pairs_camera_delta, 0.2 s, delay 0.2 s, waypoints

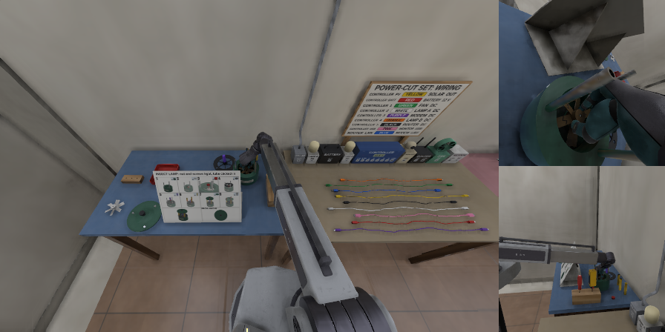R -20 14 1049, -6 54 84, -88 37 -30, 4, tips 15 31 122, 15 64 122, 7 35 83, -8 31 76, -17 31 67. Base. Camera 893, 0 -64 -77

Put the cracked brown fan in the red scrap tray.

position x=+0 y=-8 z=-10 rotation rx=+0.0 ry=+0.5 rz=+0.6 grip=-4 thumb thumb_x=+2 thumb_y=+13 thumb_z=-4 index index_x=+2 index_y=-12 index_z=-3 middle middle_x=+0 middle_y=-2 middle_z=-4 ring ring_x=+0 ring_y=-1 ring_z=-4 little little_x=+2 little_y=+0 little_z=-4 | base forward=+0 left=+0 turn_left=+0.0
